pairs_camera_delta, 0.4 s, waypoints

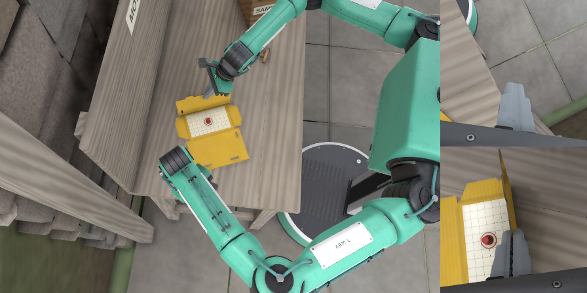R -49 -181 1189, -50 45 74, -29 -89 35, 1. L -49 162 1025, 30 58 76, -66 70 -27, 0. Base. Camera 1154, 2 -35 -94

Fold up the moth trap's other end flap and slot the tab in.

R: position x=+16 y=+34 z=-11 rotation rx=-0.1 ry=-1.1 rz=-4.3 grip=-1 | L: position x=-8 y=+6 z=+9 rotation rx=+0.5 ry=-6.8 rz=-16.4 | base forward=+0 left=+0 turn_left=+0.0
